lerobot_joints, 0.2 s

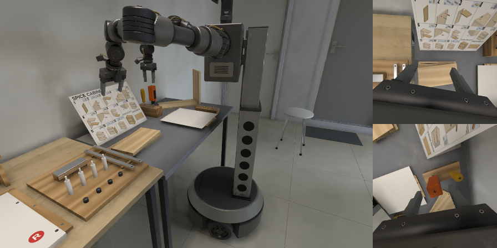R joints 109 5 -116 84 -66 20 -82, 567 -67 1005, 2 2 -100, 95 -32 1, 65. L joints 112 63 -110 111 -63 0 -66, 550 381 1045, 39 -19 -90, -43 -91 0, 80. Torso joints 759. Base. Camera -67 1199 1279, 26 -88 -40, -96 -27 -3
{"right_j1.pos": 109.0, "right_j2.pos": 5.3, "right_j3.pos": -115.8, "right_j4.pos": 84.3, "right_j5.pos": -66.2, "right_j6.pos": 20.1, "right_j7.pos": -82.2, "right_grip.pos": 59, "left_j1.pos": 112.5, "left_j2.pos": 62.7, "left_j3.pos": -109.6, "left_j4.pos": 111.4, "left_j5.pos": -63.3, "left_j6.pos": -0.2, "left_j7.pos": -65.9, "left_grip.pos": 73, "t1.pos": 759.1, "forward.pos": 0.0, "left.pos": 0.0, "turn_left.pos": 0.0}

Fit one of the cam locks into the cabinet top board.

{"right_j1.pos": 109.0, "right_j2.pos": 5.8, "right_j3.pos": -117.6, "right_j4.pos": 85.3, "right_j5.pos": -65.6, "right_j6.pos": 21.3, "right_j7.pos": -89.9, "right_grip.pos": 59, "left_j1.pos": 112.4, "left_j2.pos": 62.7, "left_j3.pos": -109.6, "left_j4.pos": 111.3, "left_j5.pos": -63.3, "left_j6.pos": -0.2, "left_j7.pos": -66.0, "left_grip.pos": 73, "t1.pos": 759.0, "forward.pos": 0.0, "left.pos": 0.0, "turn_left.pos": 0.0}
